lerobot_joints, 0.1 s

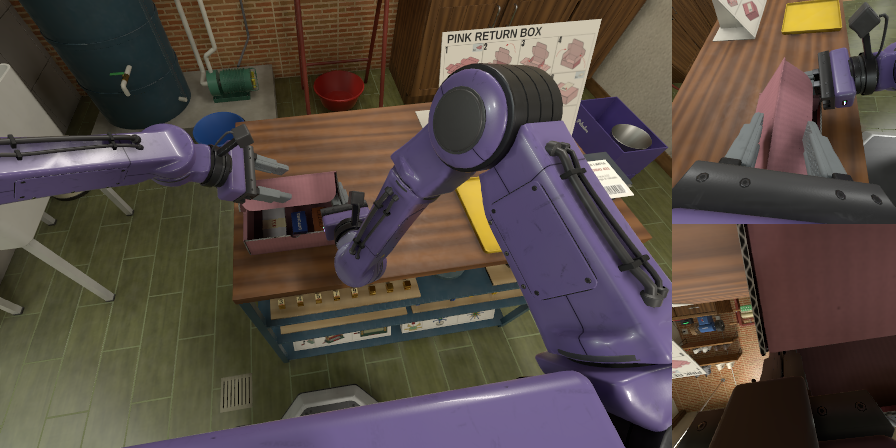R joints 113 -9 21 110 -13 95 132, 566 -78 924, 98 6 -21, -8 100 -5, 7. L joints 118 36 44 101 -7 -26 93, 540 35 999, 18 -74 -65, -96 1 -28, 50. Torso joints 787. Base. Head -9 57. Camera 118 -10 1490, 54 -8 -84, -15 -99 0
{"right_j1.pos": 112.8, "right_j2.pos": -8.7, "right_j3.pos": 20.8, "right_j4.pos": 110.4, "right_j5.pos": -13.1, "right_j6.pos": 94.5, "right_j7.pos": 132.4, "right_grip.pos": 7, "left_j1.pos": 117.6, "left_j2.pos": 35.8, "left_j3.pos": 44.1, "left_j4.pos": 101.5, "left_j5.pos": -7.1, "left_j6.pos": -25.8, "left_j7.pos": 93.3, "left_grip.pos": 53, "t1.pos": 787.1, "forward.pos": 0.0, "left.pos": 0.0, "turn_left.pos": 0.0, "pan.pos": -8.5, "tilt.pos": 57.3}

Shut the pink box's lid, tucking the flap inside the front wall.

{"right_j1.pos": 112.9, "right_j2.pos": -8.9, "right_j3.pos": 20.8, "right_j4.pos": 110.7, "right_j5.pos": -13.4, "right_j6.pos": 94.9, "right_j7.pos": 132.5, "right_grip.pos": 0, "left_j1.pos": 115.6, "left_j2.pos": 34.6, "left_j3.pos": 44.2, "left_j4.pos": 99.1, "left_j5.pos": -6.0, "left_j6.pos": -27.3, "left_j7.pos": 93.7, "left_grip.pos": 53, "t1.pos": 787.0, "forward.pos": 0.0, "left.pos": 0.0, "turn_left.pos": 0.0, "pan.pos": -8.5, "tilt.pos": 57.2}
